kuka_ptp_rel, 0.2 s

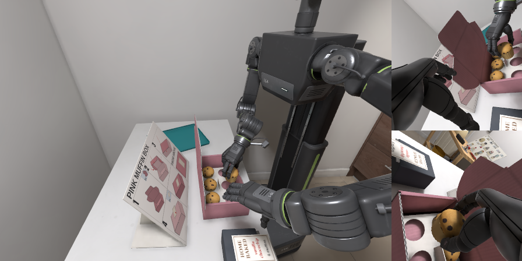R joints 9 -2 -61 105 -19 -72 30, 371 145 143, 18 3 -98, 84 52 17, 45, tips 13 9 104, 20 66 105, 5 67 105, -9 35 48, -18 34 44. L joints 14 81 -26 95 132 -58 -78, 442 366 265, 10 -24 -97, -39 89 -26, 81, tips 13 10 103, 18 -89 104, 3 -90 105, -11 -90 102, -24 -88 86. Torso joints 814. Base. Camera 622 591 661, -22 -82 -54, -96 28 -4

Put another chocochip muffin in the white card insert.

R: PTP_REL {A1 5.26, A2 1.09, A3 -5.64, A4 -6.02, A5 2.39, A6 3.23, A7 7.04}
R: GRIP(30.1)
L: PTP_REL {A1 -0.16, A2 0.24, A3 0.05, A4 0.21, A5 0.20, A6 0.17, A7 -0.04}
